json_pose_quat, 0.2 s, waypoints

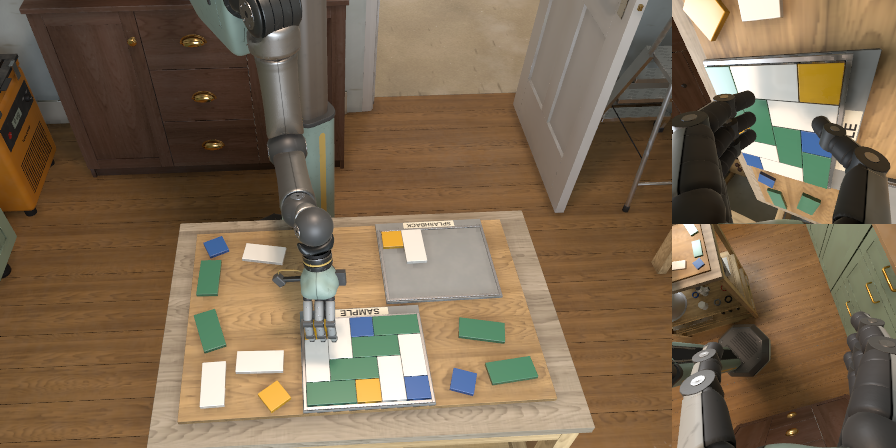R 317 -375 1332, 40 46 -80, 74 -67 -1, 126, tips 0 -75 145, 23 74 147, 0 74 147, -23 74 147. L 227 691 929, 12 35 -93, -61 -72 -34, 58, tips 0 39 145, 23 -37 146, 0 -37 146, -23 -37 147. Base. Camera 597 1315 2063, -36 -56 -75, -84 54 0
{"right": {"position": [0.317, -0.375, 1.332], "rotation": [0.134, -0.866, -0.385, -0.289], "gripper": 0.126, "thumb": [0.000, -0.075, 0.145], "index": [0.023, 0.074, 0.147], "middle": [0.000, 0.074, 0.147], "ring": [-0.023, 0.074, 0.147]}, "left": {"position": [0.227, 0.691, 0.929], "rotation": [0.186, -0.927, 0.326, 0.002], "gripper": 0.058, "thumb": [0.000, 0.039, 0.145], "index": [0.023, -0.037, 0.146], "middle": [0.000, -0.037, 0.146], "ring": [-0.023, -0.037, 0.147]}, "base": [0.000, 0.000, 0.000]}

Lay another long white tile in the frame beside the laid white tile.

{"left": {"position": [0.296, 0.692, 0.928], "rotation": [0.187, -0.853, 0.488, 0.005], "index": [0.023, -0.037, 0.147], "middle": [0.000, -0.037, 0.147]}}
